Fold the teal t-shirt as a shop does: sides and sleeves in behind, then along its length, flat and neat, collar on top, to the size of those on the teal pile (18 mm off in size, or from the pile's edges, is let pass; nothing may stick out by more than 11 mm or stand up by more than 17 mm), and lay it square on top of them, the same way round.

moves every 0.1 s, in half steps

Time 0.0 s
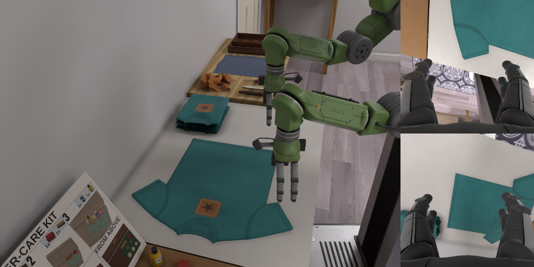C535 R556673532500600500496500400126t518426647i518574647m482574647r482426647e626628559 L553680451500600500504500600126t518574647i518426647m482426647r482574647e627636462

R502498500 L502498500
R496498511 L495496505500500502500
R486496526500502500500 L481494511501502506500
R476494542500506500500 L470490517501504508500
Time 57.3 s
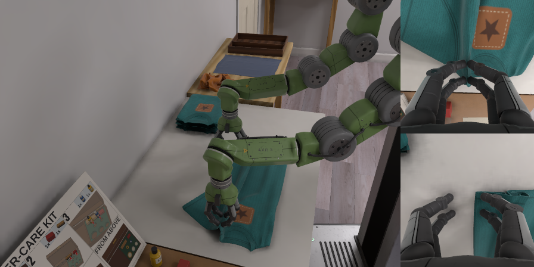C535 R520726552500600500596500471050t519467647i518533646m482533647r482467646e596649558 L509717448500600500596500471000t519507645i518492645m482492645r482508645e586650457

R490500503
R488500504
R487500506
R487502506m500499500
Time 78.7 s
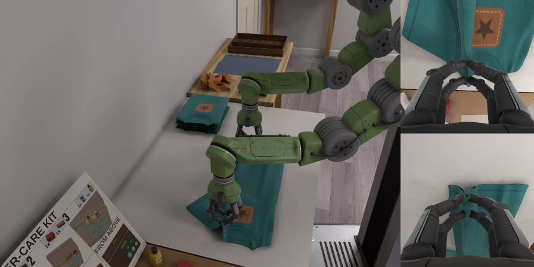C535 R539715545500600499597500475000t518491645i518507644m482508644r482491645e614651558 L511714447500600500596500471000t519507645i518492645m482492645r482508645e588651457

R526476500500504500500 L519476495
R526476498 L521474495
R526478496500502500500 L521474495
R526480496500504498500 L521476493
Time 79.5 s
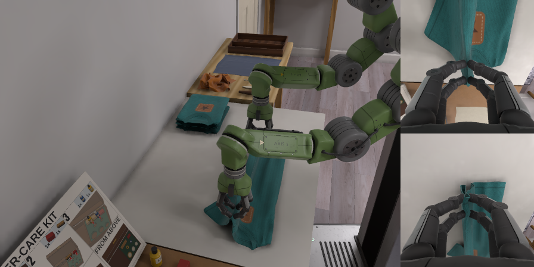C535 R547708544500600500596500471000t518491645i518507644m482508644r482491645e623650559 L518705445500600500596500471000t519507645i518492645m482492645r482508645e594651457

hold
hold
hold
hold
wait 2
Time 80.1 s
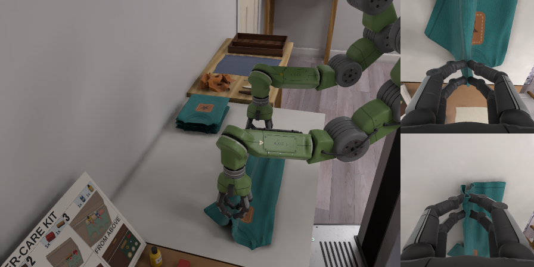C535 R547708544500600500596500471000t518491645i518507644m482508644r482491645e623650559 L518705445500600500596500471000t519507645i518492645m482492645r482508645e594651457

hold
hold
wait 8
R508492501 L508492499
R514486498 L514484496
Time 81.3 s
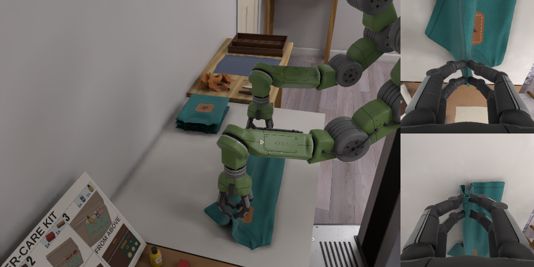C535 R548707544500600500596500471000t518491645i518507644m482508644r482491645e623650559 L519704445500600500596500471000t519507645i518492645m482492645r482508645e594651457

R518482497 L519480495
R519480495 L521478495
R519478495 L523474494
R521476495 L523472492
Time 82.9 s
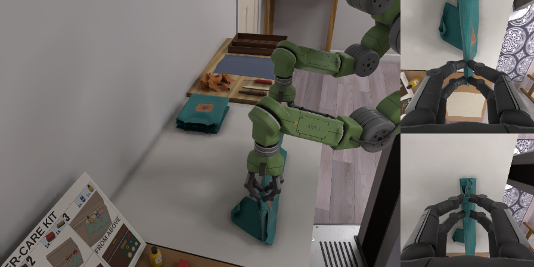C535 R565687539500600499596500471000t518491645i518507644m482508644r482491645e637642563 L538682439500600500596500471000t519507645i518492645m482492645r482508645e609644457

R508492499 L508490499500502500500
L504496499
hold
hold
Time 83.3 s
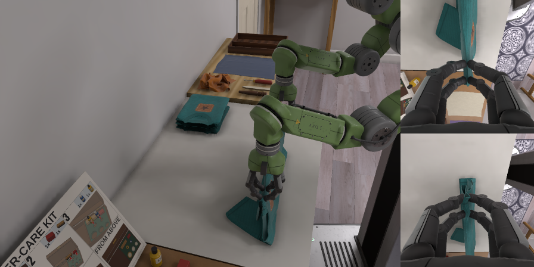C535 R566686539500600499596500471000t518491645i518507644m482508644r482491645e637641563 L538681439500600500596500470000t519507645i518492645m482492645r482508645e609643457

hold
hold
Le507488503
Re500502500 Le506484501
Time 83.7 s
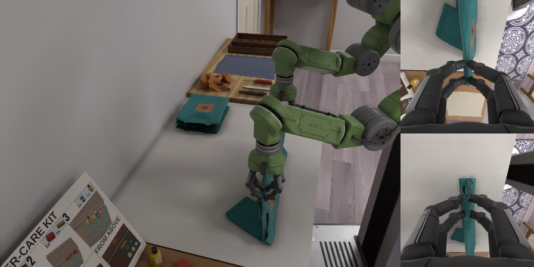C535 R566686539500600499596500471000t518491645i518507644m482508644r482491645e637641563 L538681439500600500596500470000t519507645i518492645m482492645r482508645e609642457

hold
hold
hold
hold
hold
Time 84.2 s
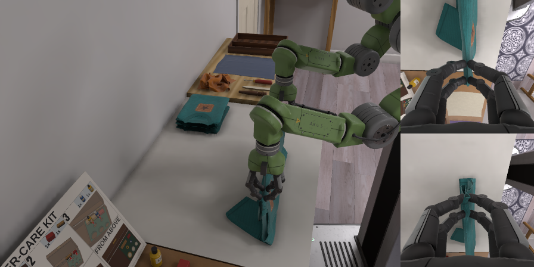C535 R566686539500600499596500471000t518491645i518507644m482508644r482491645e637642563 L538681439500600500596500470000t519507645i518492645m482492645r482508645e610641458

hold
hold
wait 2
R514492496500500502500 L512498498500500502500
R525486492 L521498495501498504500
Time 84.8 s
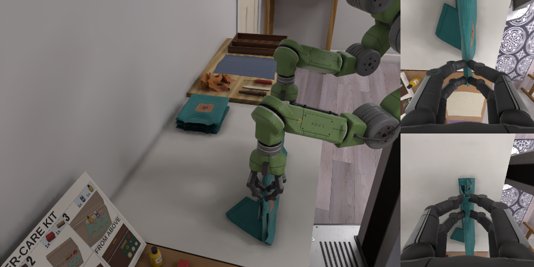C535 R567685538499600499596501471000t518491645i518507644m482508644r482491645e638642563 L540681439499600500596501471000t519507645i518492645m482492645r482508645e611641458

R531486493503500504500 L523498494501498506500
R529488494 L521498495501500506500
R525492494503500504500 L517500495501500504500
R519494495 L514500496501500504500
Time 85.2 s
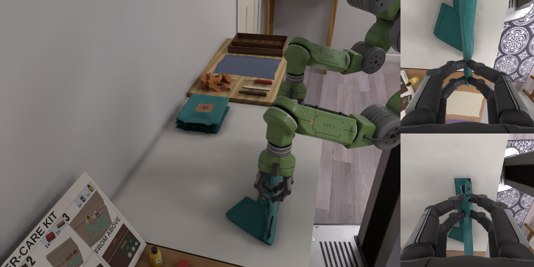C535 R573683536496600501596504471000t518491645i518507644m482508644r482491645e643641566 L544681437495600501596505471000t519507645i518492645m482492645r482508645e616643459

R514498496500502502500 L510500497503500506500
R508500497500502502500 L508502499503500506500
R504504499 L502504500
R500508502 L498508500
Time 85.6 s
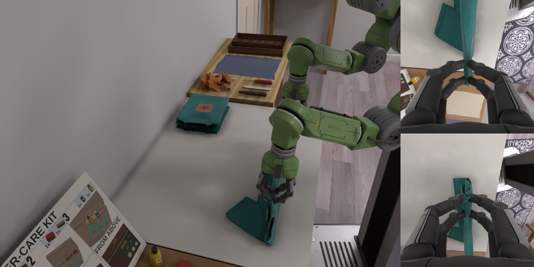C535 R574684536496600502595505471000t518491645i518507644m482508644r482491645e644641567 L544682437492600502595508471000t519507645i518492645m482492645r482508645e618644459

R494516503 L494514503500500498500
R490522503500500498500 L490518503
R490522503499500496500 L488520504498500498500
R489520506499500496500 L486518504498500498500
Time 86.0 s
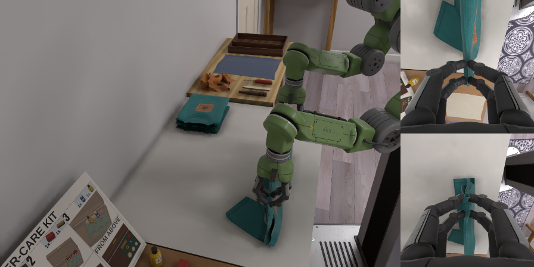C535 R572688536498600501596503471000t518491645i518507644m482508644r482491645e643643566 L542686438494600502595507471000t519507645i518492645m482492645r482508645e617646459

R489520506497500496500 L489518506499500496500
R489520506497500496500 L487518506
R489522506499500496500 L485520506498498498500
R487522506499500494500 L484522504497498496500
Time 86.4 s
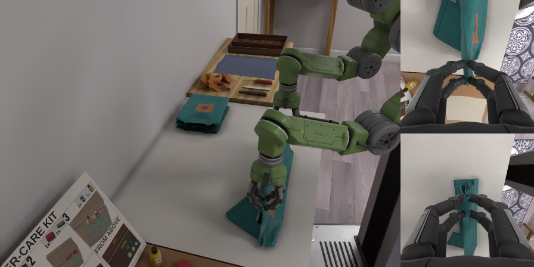C535 R569693537501600500596499471000t518491645i518507644m482508644r482491645e640645564 L538691439496600501596504472000t519507645i518492645m482492645r482508645e613647458

R483522507497500494500 L483522505499500496500
R483524507497500496500 L481522507
R483524507497500496500 L481522507498500498500
R483522507499500494500 L481524507497500496500
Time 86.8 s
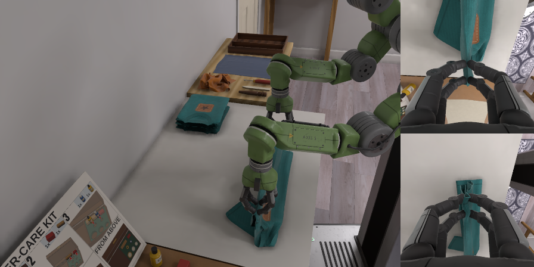C535 R565699539506600498595494471000t518491645i518507644m482508644r482491645e635647562 L534696440499600500596500472000t519507645i518492645m482492645r482508645e609648458

R483522507499500494500 L481524507
R481524507497500496500 L479524507500500498500
R479524509497500496500 L477522508499500496500
R479524509499500494500 L477522508497500496500
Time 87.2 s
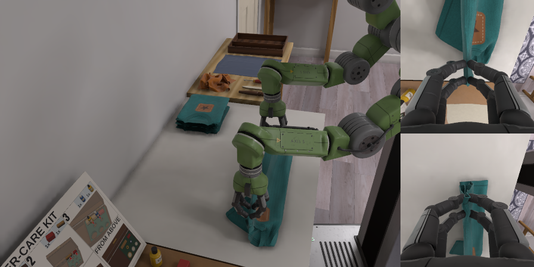C535 R560704540510599497595489471000t518491645i518507644m482508644r482491645e629648560 L529702442503600499596497471000t519507645i518492645m482492645r482508645e603648457

R477522508499500494500 L475524510498500498500
R479522509497500496500 L477524510500500498500
R479522509497500496500 L477522508500500498500
R479522507499500494500 L477520508498500498500
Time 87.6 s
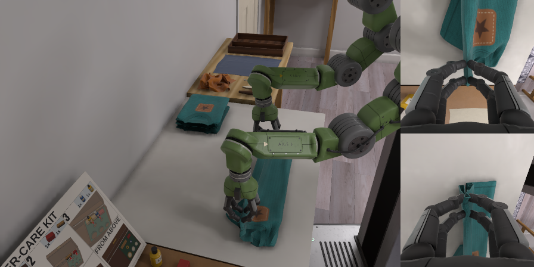C535 R555710542515599496595485471000t518491645i518507644m482508644r482491645e623649559 L523708443505600499596495472000t519507645i518492645m482492645r482508645e597648457

R477520510499500494500 L475520508497500496500
R477520510497500496500 L475520508
R477520508497500496500 L477520508500500498500
R477518508499500496500 L477520508500500498500
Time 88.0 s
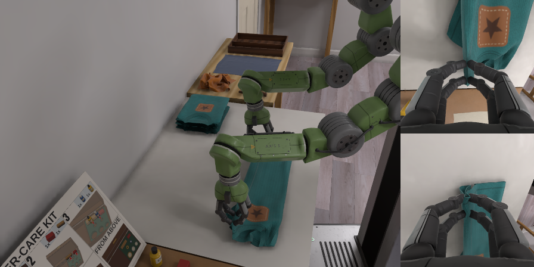C535 R549714543519598494594480472000t518491645i518507644m482508644r482491645e615650559 L518713445508600498595492472000t519507645i518492645m482492645r482508645e590647457

R479516509499502496500 L477518508498500498500
R479514509499500496500 L479516509498500498500
R479514507497500496500 L481514509499500496500
R479514507497500496500 L479514507
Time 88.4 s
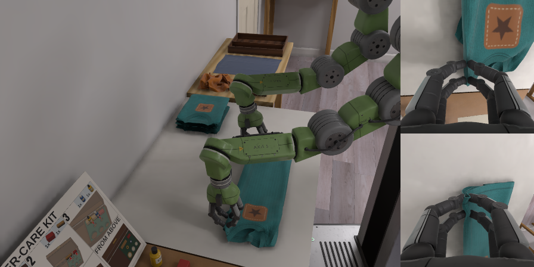C535 R544718545523597493593476472000t518491645i518507644m482508644r482491645e608650558 L512717447511599497595489472000t519507645i518492645m482492645r482508645e583645457

R481512509499500494500 L479514505500500498500
R481510507499500494500 L481512505498500498500
R481508507497500496500 L481510507498500498500
R481508509497500496500 L483510507500500498500
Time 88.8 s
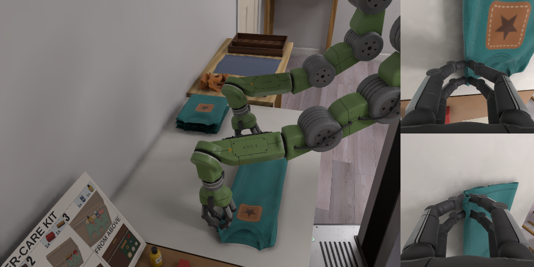C535 R540721546527596492592472472000t518491645i518507644m482508644r482491645e600649558 L507720448513599496595486472000t519507645i518492645m482492645r482508645e576642458

R481508509499500496500 L483508507500500498500
R481506507499500496500 L483508507498500498500
R481506507499500496500 L483508507500500498500
R483506507499500496500 L484506504500500498500
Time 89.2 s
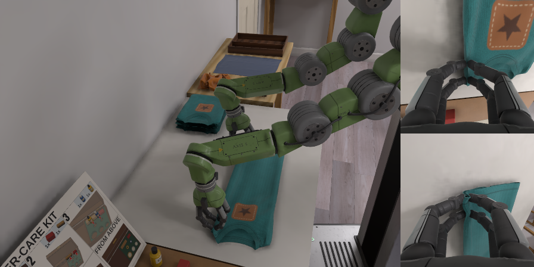C535 R535722548531595491591468473000t518491645i518507644m482508644r482492645e593647558 L503722449515599496595484472000t519507645i518492645m482492645r482508645e569638458

R485504506497502496500 L486506504500500498500
R485504506497502496500 L489504506498500498500
R493502505500500498500 L495500505
Rm500459469 L500498502500500500500
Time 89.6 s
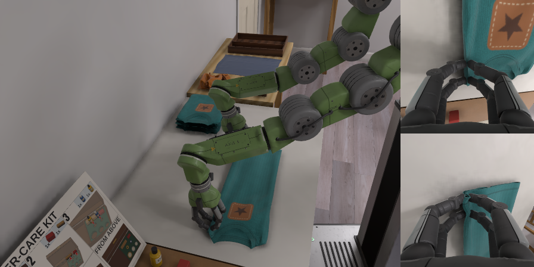C535 R532723549533594490590466472000t518491645i518507644m482508644r482492645e587645559 L501724450517598495594482472000t519507645i518492645m482492645r482508645e563633458

hold
hold
R502498500
hold
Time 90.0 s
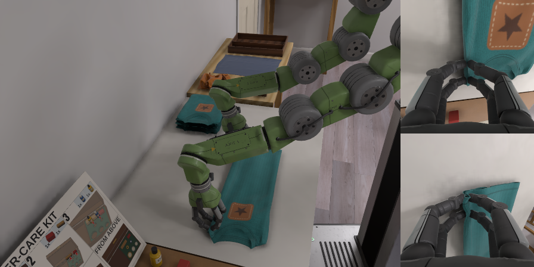C535 R532723549532594490590466472000t518491645i518507644m482508645r482492645e587645559 L501723450517598495594483472000t519507645i518492645m482492645r482508645e562633458

hold
Rt500526484i500463473m500462473r500538473 Lt500474483i500539472m500538472r500462472
Rt500514493i500479488m500478488r500522488 Lt500487492i500522487m500522487r500478487
Rt500498500i500501499m500500499r500500499 Lt500504500i500500499m500500499r500500499
Rt500492502i500510502m500508502r500492502 Lt500510502i500491502m500491502r500509502
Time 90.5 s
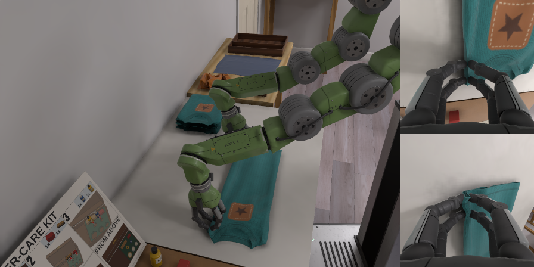C535 R532723549533594490590466472001t518490645i518507644m482509645r482491645e587645559 L501724450517598495594483472000t519508644i518492645m482492645r482508645e562633458

Rt500491502i500512502m500510502r500490502 Lt499511502i500489502m500489502r500510502
Rt500492502i500511503m500510502r500490502 Lm500490502r500510502
Rt500498501i500504501m500504501r500496501 Lt500502501i500496501m500496501r500504501
hold
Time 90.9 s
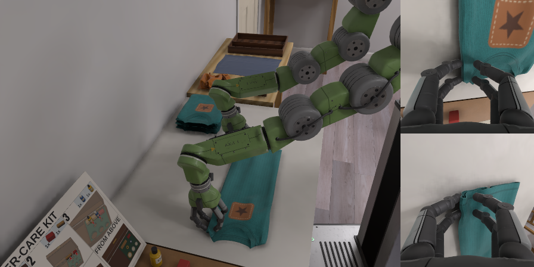C535 R532723549533594490590466472020t518482647i518518647m482518647r482481647e587645559 L501724450517598495594483472020t518518647i518482647m482482647r482518647e562633458

Rt500496500i500504500m500504500r500496500 Lt500504500i500496500m500496500r500504500
Ri500504500
Rr500497500
Lt500501500
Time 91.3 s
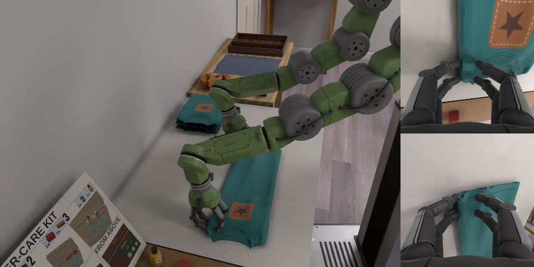C535 R532723549533594490590466472028t518478647i518522647m482522647r482478647e587645559 L501724450517598495594483472027t518522647i518479647m482478647r482521647e562633458

R498496502 L502494502
R491492505 L498490502500500502500
R485486506500500502500 L494484503
R483482507501500504500 L494480503501500504500
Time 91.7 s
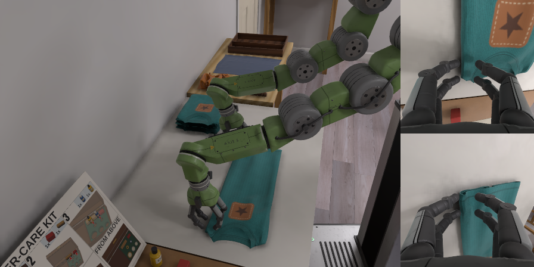C535 R530721550532594490590467472028t518478647i518522647m482522647r482478647e585644559 L499721450515599495595484472027t518522647i518478647m482478647r482522647e562632458

R481480507501498504500 L497476505
R479474507501498506500 L501476504503500504500
R479468507501500508500t500495500i500505500m500505500r500495500 L500472502503502504500t500505500i500494500m500495500r500505500
R485466506503502508500t500490500i500511500m500510500r500489500 L502468502501502504500t500511500i500489500m500489500r500511500
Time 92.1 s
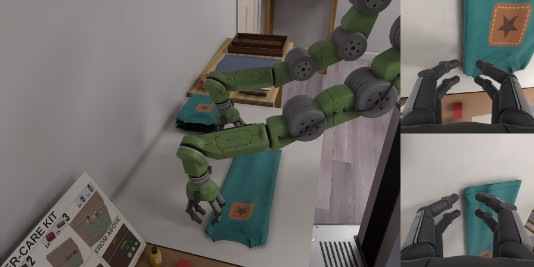C535 R525716551527596491592471472033t518475647i518524647m482524647r482476647e584642559 L498716451512599496595487471032t518524647i518476647m482476647r482524647e565634458

R490462503503500508500t500490500m500510500 L505464503501500506500
R498460500503500510500 L509464503i500493500
R508460497504500512500 L514462502503500504500
R513456492504500512500 L519458503503500506500
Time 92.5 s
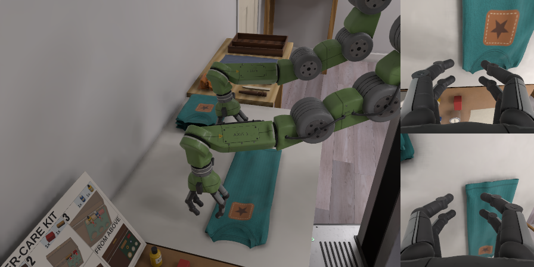C535 R524707551520598494594480472050t518467647i518533647m482533647r482468647e588641559 L500708452508600497595491471049t518533647i518467647m482467647r482532647e570636459

R518454487502500510500 L525456504
R522456483502500510500 L527454506501500504500
R527456480503500510500 L531454505501500504500
R531456477503500510500 L535454505503500504500
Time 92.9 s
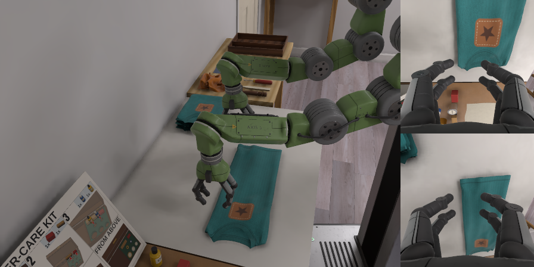C535 R529697547511599496595488471050t518467647i518533647m482533647r482467647e597642558 L506698453504600498596495471049t518533647i518467647m482467647r482533647e579637459

R535456475503500510500 L535454507503500504500
R540456472503500510500 L537454506501500504500
R542460471503500508500 L539456504500500502500
R542462471503500506500 L539460504502500502500
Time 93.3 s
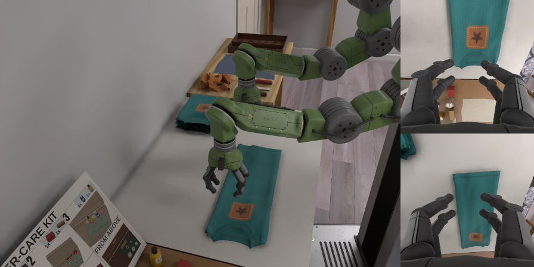C535 R537688541504600499596496471050t518467647i518533647m482533647r482467647e608641557 L514688454501600499596499471049t518533647i518467647m482467647r482533647e588637460

R539466474501500506500 L535464505502500502500
R537470476501500506500 L531466503
R528478484 L523476503500500500500
R515490492 L510490502
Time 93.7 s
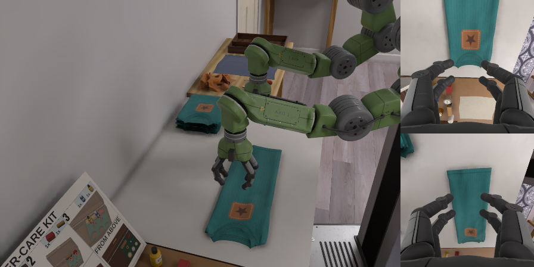C535 R544682536500600500596500471050t518467647i518533647m482533647r482467647e615640556 L519682454500600500596500471049t518533647i518467647m482467647r482533647e594636460

hold
R500500500
hold
hold
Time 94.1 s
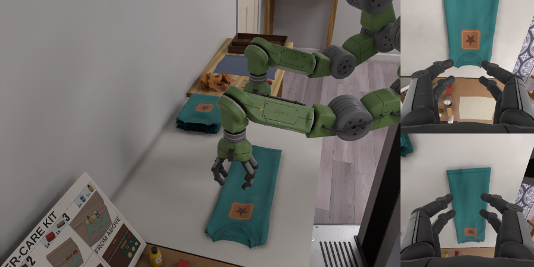C535 R543682536501600500596499471050t518467647i518533647m482533647r482467647e615640556 L519683454500600500596500471049t518533647i518467647m482467647r482533647e594636460

hold
hold
R504500501
hold
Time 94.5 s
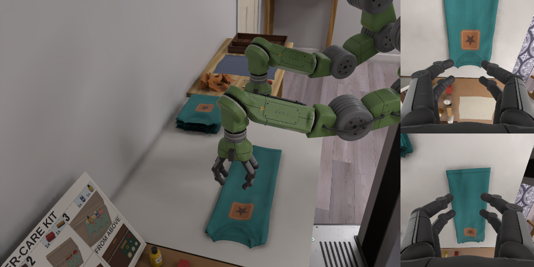C535 R544682536501600500596499471050t518467647i518533647m482533647r482467647e615640556 L519682454500600500596500471049t518533647i518467647m482467647r482533647e594636460

hold
hold
R497510505t500497500i500503500m500503500r500497500 L496510499t500502500i500498500m500498500r500502500
R492524511 L488522498
R486532516500500498500 L483532494500500498500
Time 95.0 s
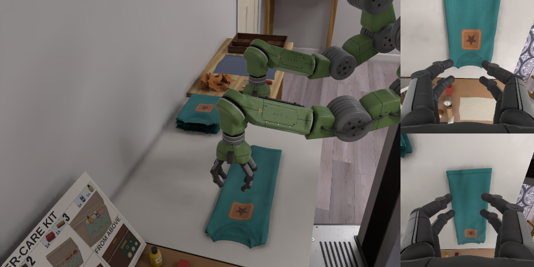C535 R543685537501600500596499471054t518465647i518535647m482535647r482466647e614641556 L518685454500600500596500471052t518534647i518466647m482466647r482534647e593637460

R484536517 L479536495
R485538519500500498500 L479538495500498498500
R485540519 L479540495498498498500
R487542518500500498500 L479542495498500498500
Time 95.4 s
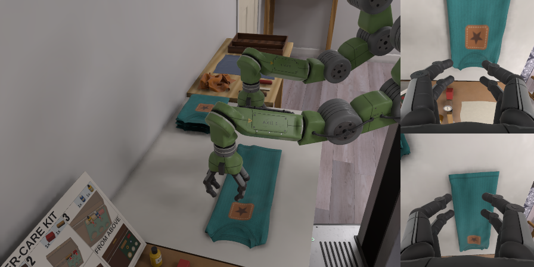C535 R539694541503600499596497471055t518464647i518536647m482536647r482465647e611645557 L512694453503600499596497471053t518534647i518466647m482465647r482534647e588638459

R487544518 L479544497500500498500
R487546518498500498500 L481546497500500498500
R486546516e492510503 L481544495498500498500e471512498
R488544514500500498500e482510503 L483544496498500498500e484508500
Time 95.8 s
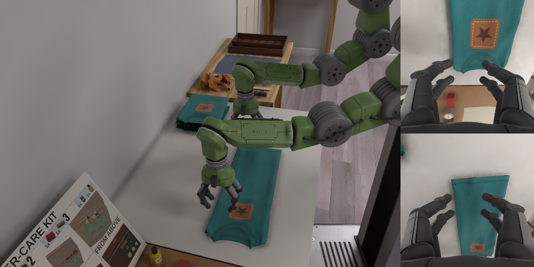C535 R535704545505600498596495471055t518464647i518536647m482536647r482465647e608647558 L508704452506600499596494471053t518534647i518466647m482465647r482534647e581640459

R490544512499500496500e488506500 L486542498500500498500e473504498
R491540509 L490540498500500498500
R495538507500500498500 L492538499498500498500
R495536507 L494536501
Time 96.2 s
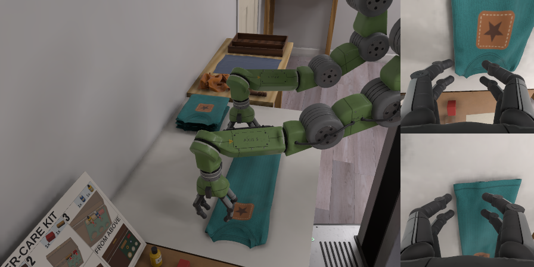C535 R533714547508600498595492471055t518464647i518536647m482536647r482465647e605649558 L505714451508600498595492471053t518534647i518466647m482465647r482534647e576640459

R497534507 L494534501500500500500
R499530504 L496530499
R500526502 L500524500
R500524502 L500520500
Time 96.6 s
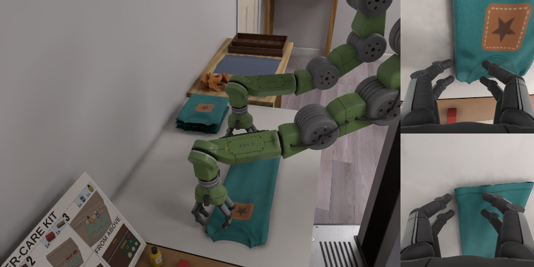C535 R532721548508600498595492471055t518464647i518536647m482536647r482465647e604651558 L503721451509600498595491471053t518534647i518466647m482465647r482534647e573641458

R500518502 L500518500
hold
R502502502
L502498502
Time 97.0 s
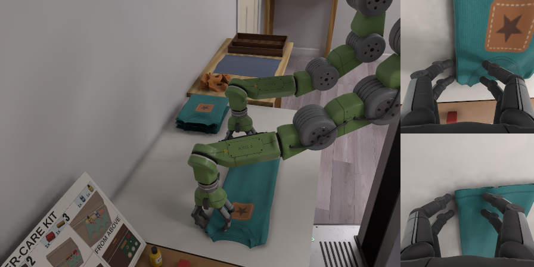C535 R532724548508600498595492471055t518464647i518536647m482536647r482465647e603652558 L503724451508600498595491471053t518534647i518466647m482465647r482534647e573641458

hold
R502498500
R502500500 L504502499
R502502500 L504506499
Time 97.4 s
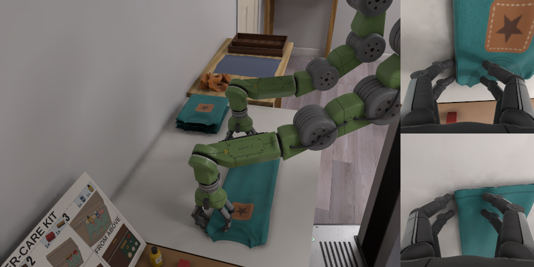C535 R532724548508600498595492471055t518464647i518536647m482536647r482465647e603652558 L503724451508600498595491471053t518534647i518466647m482465647r482534647e573641458

R502502500 L502506502
R502502500 L502504502
L504506499
R502502502 L504506499
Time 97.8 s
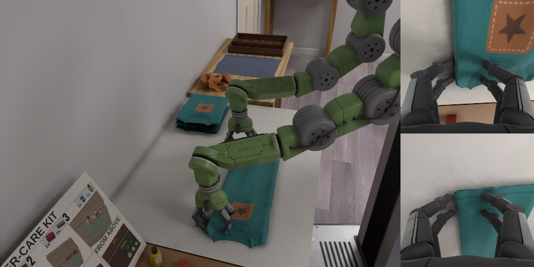C535 R532725548508600498595492471055t518464647i518536647m482536647r482465647e603652558 L503726451508600498595492471053t518534647i518466647m482466647r482534647e572641458

L502504502
R502502500 L504504501
hold
R500502500 L504506499
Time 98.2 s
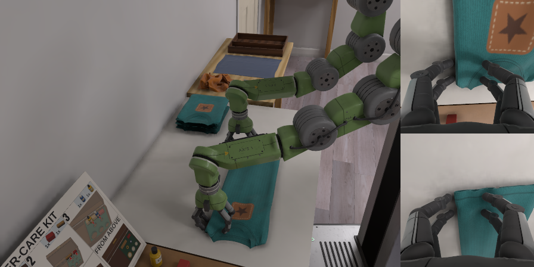C535 R532725548508600498595492471055t518464647i518536647m482536647r482465647e603652558 L503726451508600498596492471052t518535647i518466646m482466646r482534647e572642458

hold
R502502500
R502502500
Li500498501m500498501
R502502500 Lm500497501
Rr500499500
